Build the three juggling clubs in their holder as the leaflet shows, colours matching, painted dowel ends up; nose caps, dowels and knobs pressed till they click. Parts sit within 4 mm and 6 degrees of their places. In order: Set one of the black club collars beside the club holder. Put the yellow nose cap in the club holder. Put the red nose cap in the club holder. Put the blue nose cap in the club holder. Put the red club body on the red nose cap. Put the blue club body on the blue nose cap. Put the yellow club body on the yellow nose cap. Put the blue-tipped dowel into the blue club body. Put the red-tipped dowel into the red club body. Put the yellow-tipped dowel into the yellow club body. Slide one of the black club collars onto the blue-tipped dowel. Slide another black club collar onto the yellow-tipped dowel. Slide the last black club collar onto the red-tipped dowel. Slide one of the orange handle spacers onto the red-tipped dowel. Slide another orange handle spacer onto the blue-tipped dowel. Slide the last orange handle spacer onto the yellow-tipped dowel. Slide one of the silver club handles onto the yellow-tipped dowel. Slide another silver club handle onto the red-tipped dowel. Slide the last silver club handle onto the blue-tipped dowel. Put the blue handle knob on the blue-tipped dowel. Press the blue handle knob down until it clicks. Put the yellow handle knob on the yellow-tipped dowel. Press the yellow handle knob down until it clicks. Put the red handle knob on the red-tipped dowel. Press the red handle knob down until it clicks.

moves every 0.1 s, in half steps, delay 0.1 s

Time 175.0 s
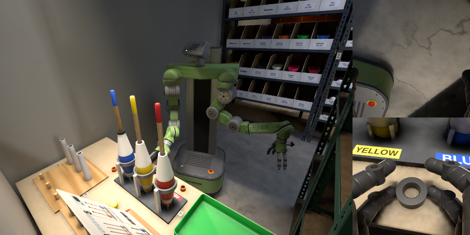C527 R459683442456544422413500549030t519477646i518523646m482526647r482473647e488684563 L658712482500600500500500400126t518574647i518426647m482426647r482574647e597664526

R499476503t500510496i500483493m500480493r500520493
R498450501t500514495i500480492m500475491r500525491
R500426500t500509497i500488495m500477492r500522492
R502408499t500492504i500515506m500498501r500502501
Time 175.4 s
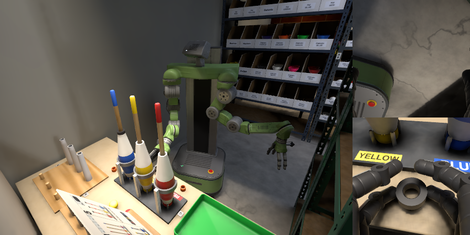C527 R459676442456544422413500549001t519488642i518505640m482524646r482476646e488682560 L658712482500600500500500400126t518574647i518426647m482426647r482574647e597664526

R505400496t500488505
R507398492500502500500i500516506m500497500
R508396489m500495499r500504500
R506396490r500505500
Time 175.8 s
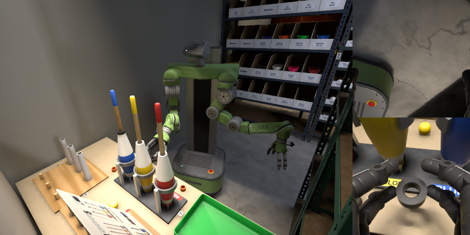C527 R460655441456544422413500549027t519478647i518521646m482526648r482474647e488675547 L658712482500600500500500400126t518574647i518426647m482426647r482574647e597664526

R504396489m500494499r500506499
R502396486
R501396484m500493498r500506498
R499398485500502500500r500507498
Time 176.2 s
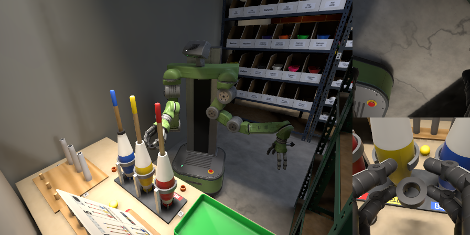C527 R461632437455544422413500550029t519477647i518522646m482525648r482475648e488663533 L658712482500600500500500400126t518574647i518426647m482426647r482574647e597664526

R498398483m500492498r500507498
R498398483m500492498r500508498
R497398484498498501500m500491498
R496398482498496501500m500491497
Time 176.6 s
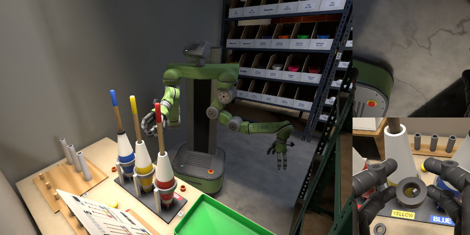C527 R461610433455544423414500550029t519477647i518522646m482525647r482475647e488646520 L658712482500600500500500400126t518574647i518426647m482426647r482574647e597664526

R495398480r500509497
R497398479500496500500m500490497
R497398479r500510497e495418445
R495398480497498499500m500489497r500510497e496418446
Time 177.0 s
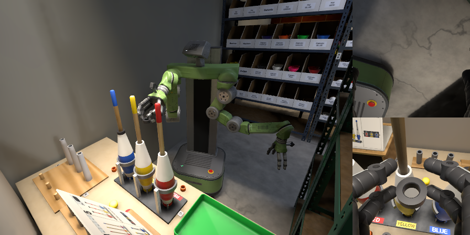C527 R460588428456545422412499548029t519477647i518522646m482525647r482475647e487627509 L658712482500600500500500400126t518574647i518426647m482426647r482574647e597664526

R496398478r500511497
R497400479
R499406480498500501500m500488497
R499412480r500512497
